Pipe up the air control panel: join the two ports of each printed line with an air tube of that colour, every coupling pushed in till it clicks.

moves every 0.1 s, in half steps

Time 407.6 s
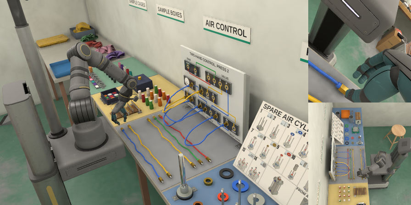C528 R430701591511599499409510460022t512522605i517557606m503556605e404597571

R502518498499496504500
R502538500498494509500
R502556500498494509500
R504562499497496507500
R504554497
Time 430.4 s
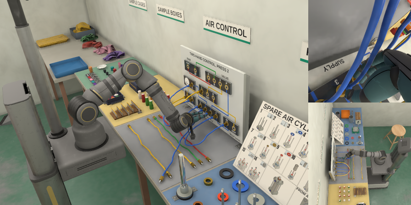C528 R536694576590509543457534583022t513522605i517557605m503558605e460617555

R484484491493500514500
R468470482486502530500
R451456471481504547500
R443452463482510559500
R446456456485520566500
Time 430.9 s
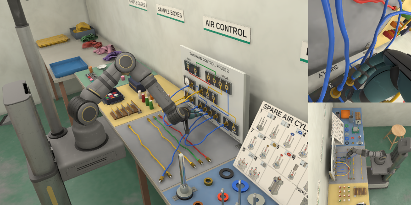C528 R529690572586532539451532581022t513522605i517557605m503557605e453606555

R451464453490530568500e447434489
R461474451494538567500e457450491
R467482450495542564500
R471486451497544564500
R473486450497544562500
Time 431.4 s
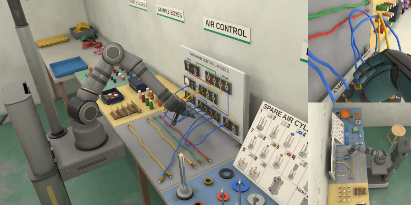C528 R520686561569570517462516591022t513522605i517557605m503557605e445596553

R473486450497544562500
R473488449497544562500
R472490447498548560500
R472492443502550557500
R468494437505556552500
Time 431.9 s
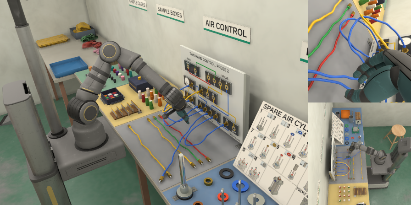C528 R514684550537593498488507599022t513522605i517557605m503557605e443593551

R465496430508560545500e503498493
R462500424510566537500
R461500420512568526500
R458502417512572520500
R456504415512572516500
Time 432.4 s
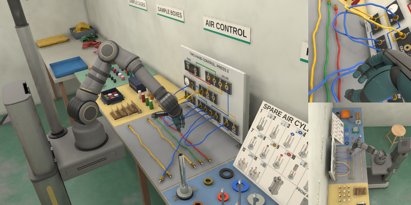C528 R505684535510599495532502595022t513522605i517557605m503557605e443591548

R455508413511574512500
R453512412508574511500
R452514408508576509500e490486482
R450518406508574507500
R449524402505574505500
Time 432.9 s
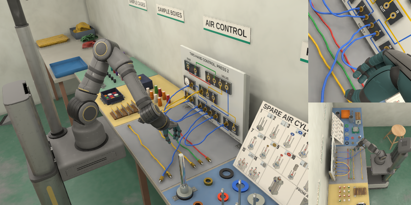C528 R495686517501600499575500566022t513522605i517557605m503557605e441588543

R446528401503574504500
R446530401500574502500
R447530405498570500500
R454528418498562500500
R464522434498550500500e523514491
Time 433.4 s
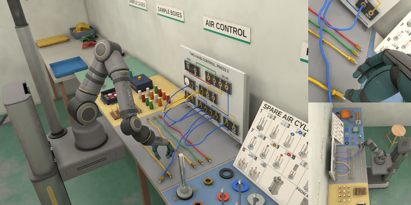C528 R485692497500600500598500521022t513522605i517557605m503557605e443588538

R477514458e516512497
R490506480500516500500
hold
hold
R502500500
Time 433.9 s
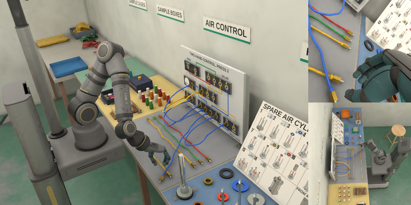C528 R482694492500600500600500507022t513522605i517557605m503557605e445589538

hold
hold
R502512500503512505500
R502524498508524509500
R504536497511536512500
R503538495513542512500
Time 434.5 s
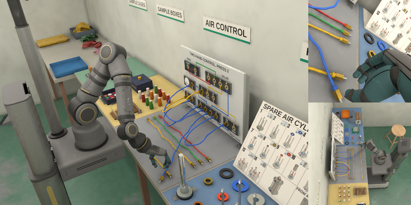C528 R482698492496600505600504494022t513522605i517557605m503557605e447591538

R503540495513544514500
R501540496513544514500
R500548498511540514500
R500554500510536510500e538538506
R498556502508526507500e542544507
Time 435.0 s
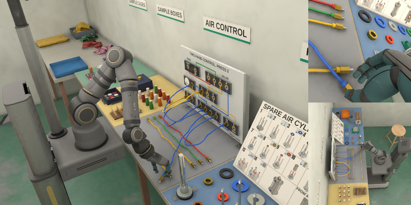C528 R482707491490598515593515467022t513522605i517557605m503557605e453596538

R497550505
R497534505
R498518502
hold
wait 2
Rt500505500i500495500m500496501
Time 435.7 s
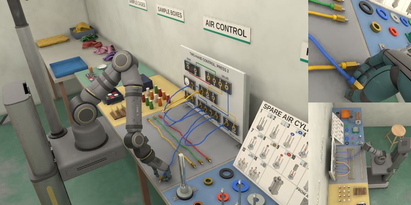C528 R482713492490598517592515463022t513522605i517557605m503556605e458602539

hold
Ri500495500
Rt500505500i500495500m500495500
Rt500503499i500498499m500499499
Rt501508497i500494498m500497499
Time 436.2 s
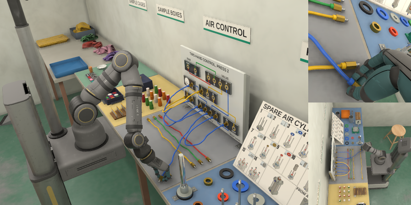C528 R482713492490598517592515463011t513527605i518551606m504552605e458602539

Rt501515494i500491496m500496498
Rt502517493i499489496m500495498
Rt501516494i499489496
Ri499489496m500495498
hold
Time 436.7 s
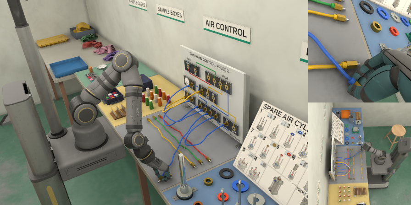C528 R481713492490598517592516464008t513530603i517550605m503551604e458602539

hold
R506476499500498500500
R512452499498494500500
R527426511496480499500
R538416525493464497500e429434505
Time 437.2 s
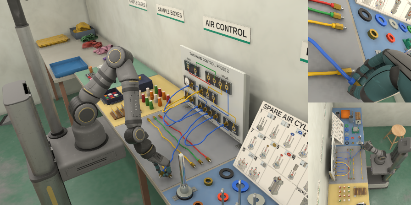C528 R484705493489598515594515469008t513530603i517550605m503551604e453596539

R547418539491450496500
R551424547489444494500
R552430550489442494500
R552434552489440494500
R550436553489440494500
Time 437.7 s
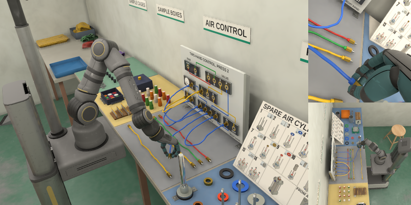C528 R494690502490599503599510506008t513530603i517550605m503551604e440586539

R550436553489440494500
R550436551489440494500
R550436551491440494500
R550438551491440496500
R547440549491444496500e494502509
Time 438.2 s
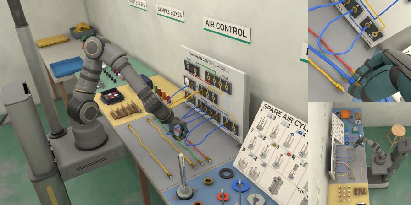C528 R504677512495600492588509546008t513530603i517550605m503551604e434583539

R542448542491450496500e498504511
R532458534493460495500
R521474522495474497500
hold
hold
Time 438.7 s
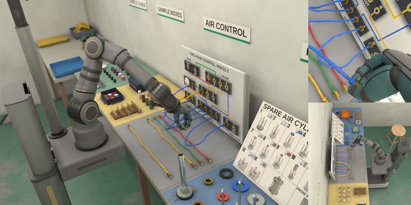C528 R509671518499599487576509564008t513530603i517550605m503551604e433583541

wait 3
R500500502 B500499500
R499498504 B500498500
R497498507 B500496500
R496500509 B500495500
R495500513 B500493500
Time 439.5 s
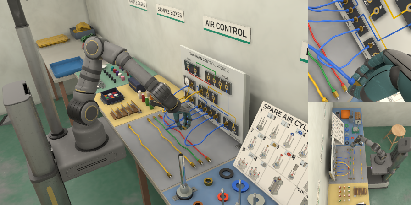C528 R509671517499599487576509564008t513530603i517550605m503551604e433583540

R493500516 B500492500
R492500518 B500491500
R492500520 B499490500
R491500524 B499489500
R489500527 B499488500
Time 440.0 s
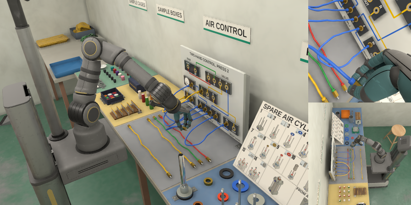C528 R509671517499599487576509564008t513530603i517550605m503551604e432582535

R487500527 B500487501
R488500529 B500485501
R486500532 B500484500
R485500534 B500484500
R485498536 B500484500
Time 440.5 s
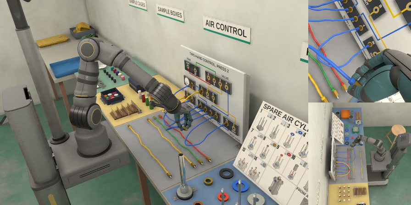C528 R509671517499599487576509564008t513530603i517550605m503551604e430580528

R483498536 B499483500
R483500536 B499482500
R481500537 B499482500
R482500541 B500482501
R484500542 B500482500
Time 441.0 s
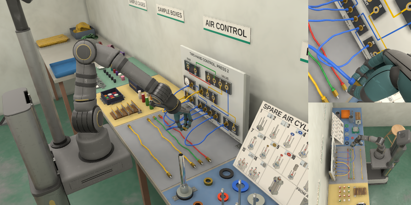C528 R509671517499599487576509564008t513530603i517550605m503551604e428579519

R482500541 B500481500
R484500538 B499481500
R482500539 B499481501
R482500539e477502515 B499482501
R482500541 B500482500
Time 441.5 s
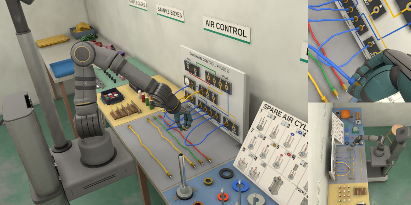C528 R509671517499599487576509565008t513530603i517550605m503551604e427579514

R484500538 B500482500
R484500538 B500482500
R485498536 B499483500
R485498534 B499484500
R485500534 B499485500
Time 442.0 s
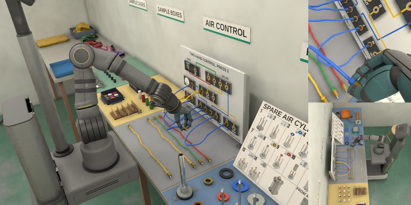C528 R509671517499599487576509564008t513530603i517550605m503551604e426580510

R486500532 B500485501
R488500529 B500486500
R489500527 B500487500
R489500525e485502507 B499489500
R489500525 B500490501
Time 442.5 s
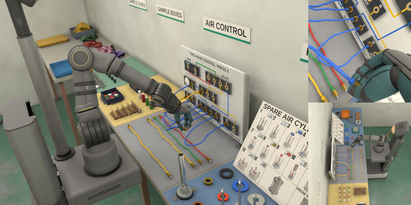C528 R509671517499599487576509565008t513530603i517550605m503551604e425582508

R492498520 B500491500
R494500518 B500491500
R495500515 B499493500
R495500513 B500494500
R496500511 B500496500
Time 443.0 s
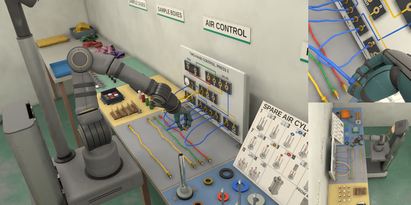C528 R509671517499599487576509565008t513530603i517550605m503551604e424582506

B500497500
R500498502
hold
R500498500
hold
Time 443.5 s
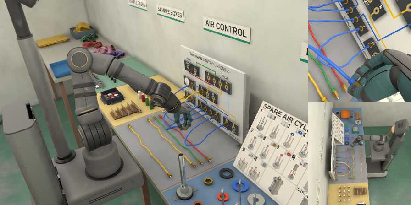C528 R509671517499599487576509565008t513530603i517550605m503551604e424582506

hold
R510488508500490498500t502514495i500488495
R520476516501478496500
R535460529500464492500
R543452538500454490500
R548444545499446486500
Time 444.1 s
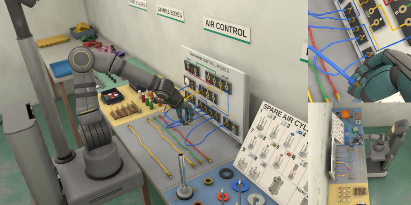C528 R513666521505599487565507576008t513530604i519549604m503551604e427581503

R551440547501442485500
R553438546501442485500
R555436546501442485500
R555436548501442485500
R555438548501442485500
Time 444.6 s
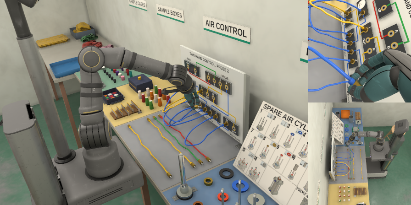C528 R524653531519598492530502596008t513530604i519549604m503551604e437580500

R555440548501440485500
R557444547501440485500
R559452547503440487500
R565462546504442489500
R571478544502442491500
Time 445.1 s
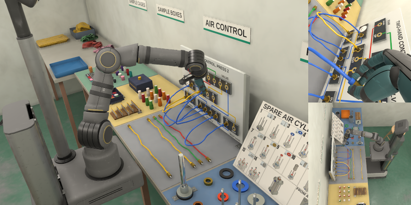C528 R536642542530595503488501599008t513530604i519549604m503551604e451587507

R579494543502444491500
R573506536503450493500
R563512528503460495500
R540510516504474497500
hold
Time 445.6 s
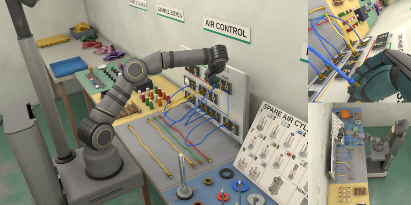C528 R549643549531594514456501590008t513530604i519549604m503551604e472602509

hold
hold
hold
hold
hold
R502498498t503515495i498489496m501495498
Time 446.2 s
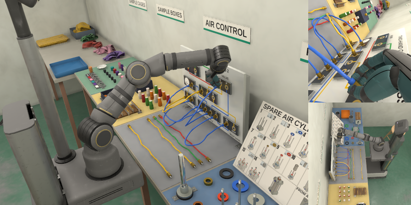C528 R550643550531594515455500589008t513530604i519549604m503551604e473603508

hold
hold
R500498498
hold
hold
hold
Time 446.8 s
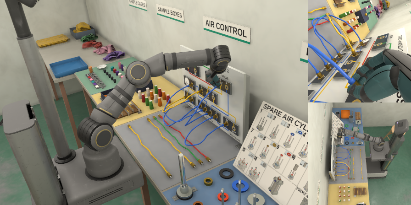C528 R550643550531594515455500589008t514530604i517550605m504550604e473603508

R505514497500496500500
R511528494500492502500
R517540492500488502500
R522540495500490502500
R527528502500492500500
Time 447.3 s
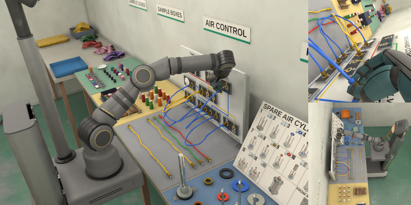C528 R552648549529594517450500586008t514530604i517550605m504550604e477607507

R528516508
hold
R511500504
R504498501
hold
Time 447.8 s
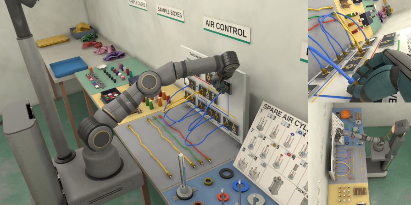C528 R555650550529594517448500586008t514530604i517550605m504550604e482612505

hold
hold
Rt500513495i500489496m500497499
R504494497t499510496i500491496m500498499
R504492497t499508497i499492497m500499500
R501488496t499507498
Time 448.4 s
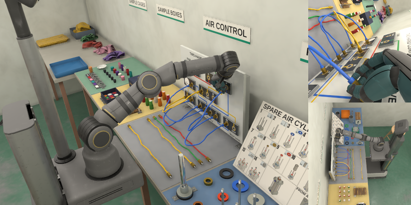C528 R555650550529594517448500586008t514530604i518551605m504551604e482613505

R501486496t499506498i499493498
R502484498t498505499
R502484498i500493498
R502486500
Ri500494498m500499499
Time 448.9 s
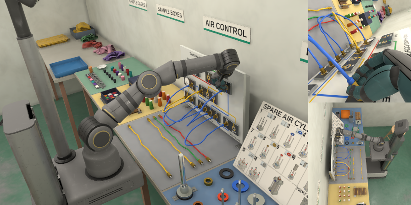C528 R555647549529594517449500586010t514528604i517550605m504551605e482612505

Ri500495498
hold
Rm500499500
hold
hold
R485492497500502500500t499511496i499492497m500497499
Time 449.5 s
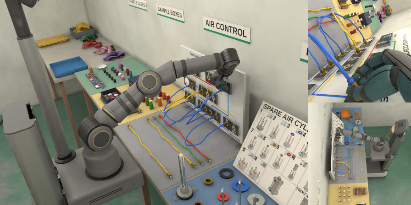C528 R555647549529594517449500586010t514528605i518550605m504551605e482612504

R472486494500504500500t500516494i499489496m500496498
R463474498500508500500t500517493
R466468503500512500500t501514495m500495499
R479474506t501516494i500488496m500495498
R489484504t501511497i500491497m500496499
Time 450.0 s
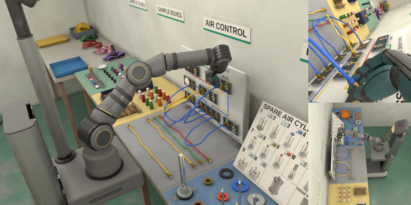C528 R549642550530594516454500589008t512529604i518550605m504551605e474603508

hold
hold
hold
R506514499
R511528496
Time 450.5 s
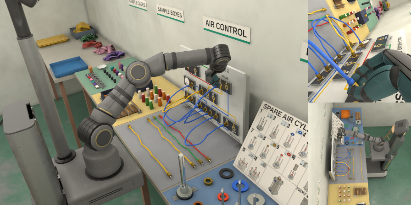C528 R549642550530594515454500589009t512528604i518550605m504551605e473603508

R519542494500502500500
R523542495
R527530502
R530516508t502512496i499492497
hold
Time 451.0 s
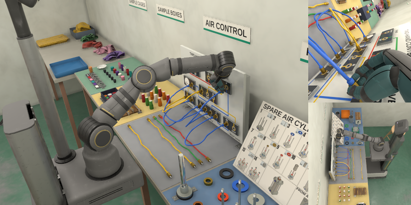C528 R554649550530594515455500589009t513528604i518550605m504551605e477608508

R513500503
Rt501514495i499491497m500496498
Rt500516494i500489496m500495498
Rt501518493i500488495
Rt500515495i500490496m500497499
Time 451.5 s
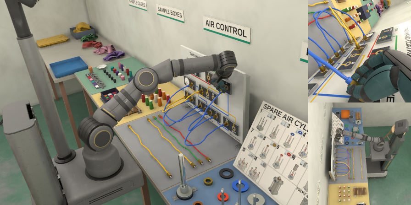C528 R555649551530594515455500589008t514529604i518550605m504550604e479610507

Rt499510497i499493498m500498500
R502496498t499508497i499494498m500499500
R501494496t499507498
R503490493t499506498i500495498
R501490494
